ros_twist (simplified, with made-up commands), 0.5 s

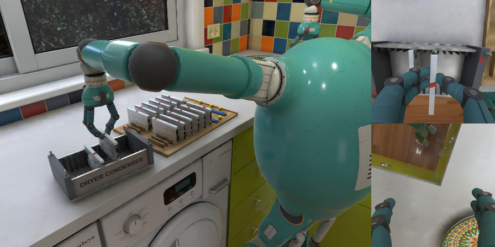R 311 -348 201, 1 1 -100, 84 54 1, 126, tips 0 -75 146, 12 74 147, -12 74 147. L 272 585 124, -2 3 -100, 12 -99 -3, 5, tips 0 11 145, 12 -11 147, -12 -11 147. Base. Camera -514 767 525, 77 -46 -45, -52 -85 -3

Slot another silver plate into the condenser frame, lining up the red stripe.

right_twist: {linear: {x: 0.000, y: 0.000, z: 0.000}, angular: {x: 0.00, y: 0.00, z: 0.00}}
right_gripper: {position: 0.126}
right_thumb: {thumb_x: 0.000, thumb_y: 0.000, thumb_z: 0.000}
right_index: {index_x: 0.000, index_y: 0.000, index_z: 0.000}
right_middle: {middle_x: 0.000, middle_y: 0.000, middle_z: 0.000}
left_twist: {linear: {x: -0.001, y: -0.001, z: -0.035}, angular: {x: 0.00, y: 0.00, z: 0.00}}
left_gripper: {position: 0.000}
left_thumb: {thumb_x: 0.000, thumb_y: 0.000, thumb_z: 0.000}
left_index: {index_x: 0.000, index_y: 0.000, index_z: 0.000}
left_middle: {middle_x: 0.000, middle_y: 0.000, middle_z: 0.000}
cmd_vel: {linear: {x: 0.000, y: 0.000}, angular: {z: 0.000}}
